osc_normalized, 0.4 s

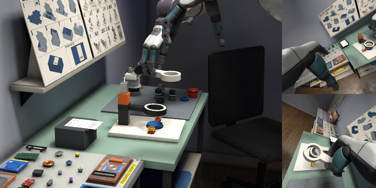R 763 -16 215, 0 0 -100, 43 90 1, 26, tips 20 33 153, 29 79 155, 5 80 154. L 567 444 426, 0 0 -100, -100 0 0, 119, tips 22 14 152, 30 -130 154, 6 -130 154. Base. Camera 436 1715 662, 21 -93 -30, -98 -22 1

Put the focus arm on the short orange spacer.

[0.211, 0.383, 0.226, -0.004, 0.010, 0.526, 0.82, 0.000, 0.000, 0.000, 0.000, 0.000, 0.000, 0.000, 0.000, 0.000, 0.000, 0.000, 0.000, 0.000, 0.000, 0.000, -1.00, 0.000, 0.000, 0.000, 0.000, 0.000, 0.000, 0.000, 0.000, 0.000, 0.000, 0.000, 0.000]
